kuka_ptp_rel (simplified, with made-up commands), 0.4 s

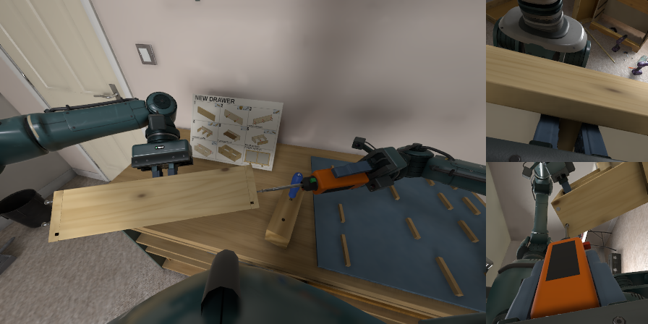R joints 79 84 -97 109 -3 72 -36, 336 -219 287, -15 99 -1, 32 4 -95, 42. L joints 93 35 -95 92 144 -110 -110, 323 130 266, -83 -9 -55, -9 100 -2, 14. Torso joints 465. Base. Head -5 42. Camera 114 -7 549, 74 -7 -67, -9 -100 0

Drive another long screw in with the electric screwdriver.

R: GRIP(32.2)
L: GRIP(0.4)
